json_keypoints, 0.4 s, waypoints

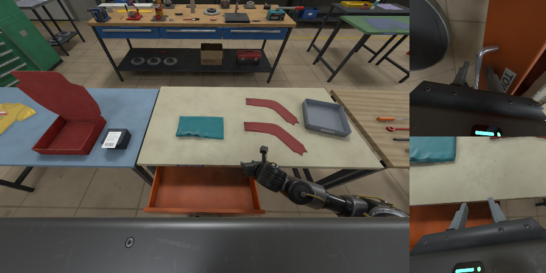R 403 -208 936, 60 7 -79, 12 -99 0, 46. L 170 41 739, 56 -14 -82, 80 -15 58, 38. Base. Head 0 55. Camera 122 0 1563, 57 0 -82, 0 -100 0
{"right": {"points": [330.8, -216.9, 1031.7, 399.1, -175.6, 936.2, 407.1, -241.4, 936.5]}, "left": {"points": [102.3, 57.9, 837.0, 193.0, 36.8, 755.9, 146.2, 45.6, 722.2]}, "base": [0.0, 0.0, 0.000], "head": [-0.001, 0.961]}

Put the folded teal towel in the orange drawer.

{"right": {"points": [330.8, -216.7, 1031.9, 399.0, -175.4, 936.3, 407.1, -241.2, 936.6]}, "left": {"points": [103.1, 61.9, 846.0, 195.2, 37.8, 765.8, 141.9, 49.9, 728.3]}}
